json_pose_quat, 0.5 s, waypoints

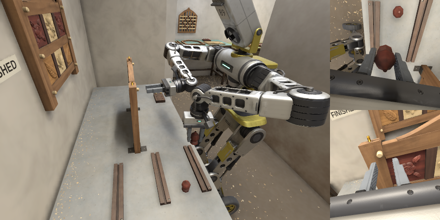R 518 39 354, 100 0 -5, 0 -100 -3, 32. L 356 270 222, 0 0 -100, 99 -17 0, 37. Base. Camera 602 776 695, -19 -83 -53, -98 20 3
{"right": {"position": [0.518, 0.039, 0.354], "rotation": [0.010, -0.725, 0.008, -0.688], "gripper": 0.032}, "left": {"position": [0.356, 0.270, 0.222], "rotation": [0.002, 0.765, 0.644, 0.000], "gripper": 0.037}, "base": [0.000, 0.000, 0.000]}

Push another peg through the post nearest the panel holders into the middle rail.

{"right": {"position": [0.490, -0.096, 0.285], "rotation": [0.048, -0.868, 0.143, -0.472]}, "left": {"gripper": 0.027}}
